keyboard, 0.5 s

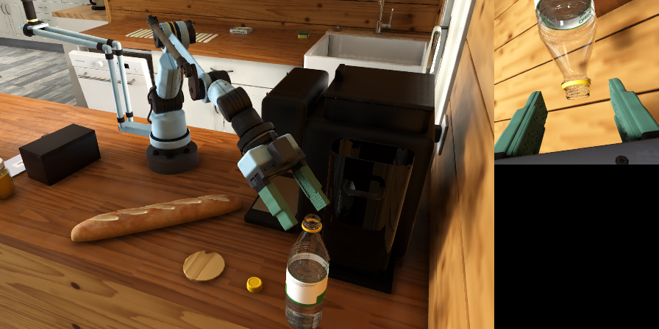R 89 391 513, 52 61 -60, 75 0 66, 66. Camera 633, 0 51 86, 100 1 0

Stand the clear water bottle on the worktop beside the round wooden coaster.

> d9 f10 s9
